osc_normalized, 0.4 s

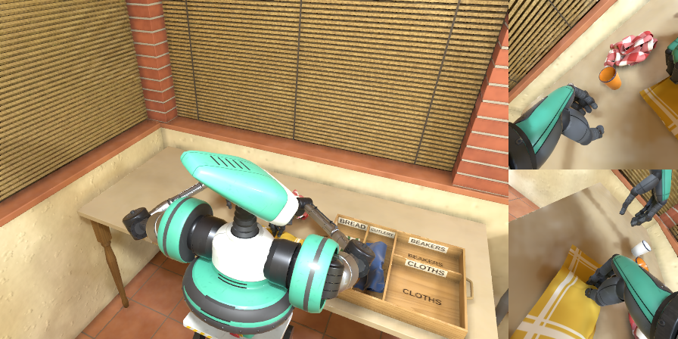R 482 82 847, 0 1 -100, 3 100 1, 0, tips 15 36 125, 21 51 126, 4 51 126, -13 47 122, -28 49 109. L 490 301 940, 1 -1 -100, -100 0 -1, 36, tips 15 -22 124, 21 -72 126, 4 -72 125, -13 -73 122, -27 -75 109. Base. Camera -594 -336 1915, 76 37 -54, 43 -90 -1

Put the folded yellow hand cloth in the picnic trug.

[-0.006, -0.004, 0.191, 0.000, 0.000, 0.000, 1.00, 0.000, 0.000, 0.000, 0.000, 0.000, 0.000, 0.000, 0.000, 0.000, 0.000, 0.000, 0.000, 0.000, 0.000, 0.000, 0.000, 0.000, 0.000, 0.000, 0.000, 0.000, 0.25, 0.000, 0.000, 0.000, 0.000, 0.000, 0.000, 0.000, 0.000, 0.000, 0.000, 0.000, 0.000, 0.000, 0.000, 0.000, 0.000, 0.000, 0.000]
